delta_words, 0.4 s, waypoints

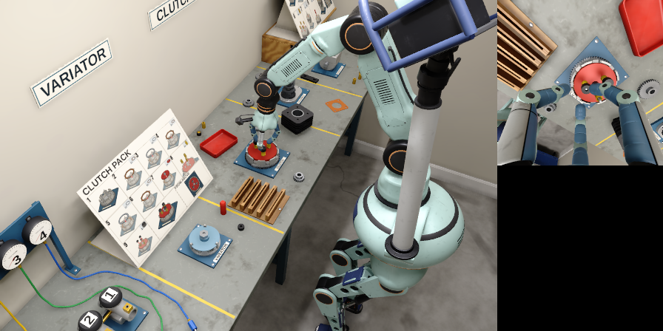R 52 986 1104, -5 100 4, 23 -3 97, 34, tips 0 -26 146, 22 12 147, -21 13 146. Base. Camera 1111, 0 71 71, 100 0 0

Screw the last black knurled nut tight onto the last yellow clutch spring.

R left 22 up 49 near 81 tipaway 12 ccw 34 tipleft 18 open 10t500496500i504504500m495503500 B500500500
